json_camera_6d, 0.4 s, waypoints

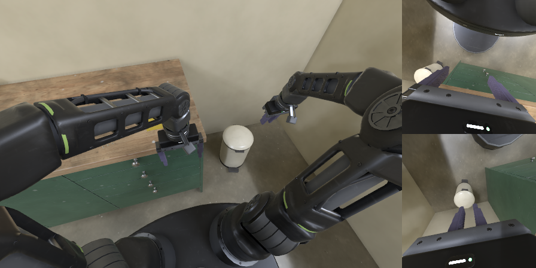R 294 -61 765, -7 35 93, -97 21 -15, 24. L -64 81 594, 1 59 81, -97 21 -14, 110. Camera 1509, 0 -58 -82
{"right": {"position": [0.294, -0.061, 0.765], "rotation": [0.249, 0.913, -0.325, -0.966, 0.211, -0.149], "gripper": 0.024}, "left": {"position": [-0.064, 0.081, 0.594], "rotation": [0.254, 0.778, -0.575, -0.967, 0.209, -0.144], "gripper": 0.110}}

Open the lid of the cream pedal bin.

{"right": {"position": [0.303, -0.046, 0.864], "rotation": [0.213, 0.967, -0.142, -0.972, 0.195, -0.135], "gripper": 0.000}, "left": {"position": [-0.064, 0.081, 0.595], "rotation": [0.253, 0.775, -0.579, -0.967, 0.207, -0.146], "gripper": 0.110}}
